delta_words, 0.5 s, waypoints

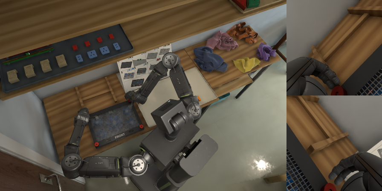R -43 1309 655, 0 100 1, -64 0 77, 35, tips 13 16 104, 20 63 105, 5 63 105, -8 34 53, -18 33 47. L -325 1310 531, 1 100 -2, 31 -2 -95, 35, tips 13 -16 104, 20 -63 105, 5 -64 106, -8 -33 55, -18 -33 50. Base. Camera 1362, 4 88 47, 100 -4 0

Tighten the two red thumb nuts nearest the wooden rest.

R right 0 ccw 27 open 1t500500500i500500500m500500500r500500502l500500502 L left 1 up 1 away 2 ccw 67 tipleft 1 open 1t500500500i500500500m500500500r500500500l500500500
